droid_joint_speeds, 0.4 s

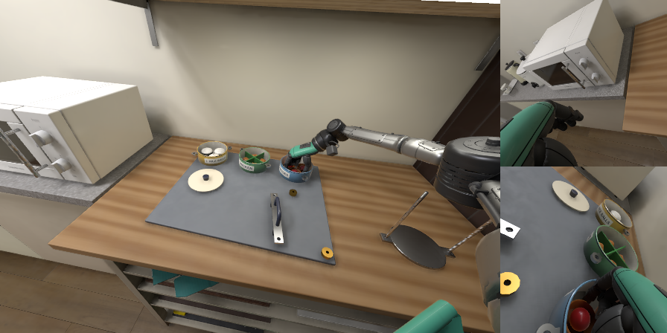R joints 101 62 -110 60 135 -57 -68, 589 -422 36, 0 -1 -100, 64 77 0, 27, tips 15 16 124, 15 74 125, 7 44 67, -10 41 59, -22 41 53. L joints 99 84 -51 124 84 -98 46, 418 331 313, 0 0 -100, -98 -17 0, 96, tips 15 12 123, 21 -106 124, 4 -106 125, -13 -107 122, -28 -104 102. Torso joints 224. Base. Camera 151 -34 459, 74 -32 -59, -36 -93 5

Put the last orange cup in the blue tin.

[0.00, 0.00, 0.00, 0.01, 0.00, 0.00, 0.00, 0.74, 0.002, -0.015, 0.001, -0.003, 0.012, 0.002, 0.000, 0.000, 0.000, 0.000, 0.000, 0.000, 0.000, 0.000, 0.000, 0.00, 0.00, 0.00, 0.00, 0.00, 0.00, 0.00, 0.00, 0.000, 0.000, 0.000, 0.000, 0.000, 0.000, 0.000, 0.000, 0.000, 0.000, 0.000, 0.000, 0.000, 0.000, 0.000, 0.000, 0.000, 0.000, 0.000]
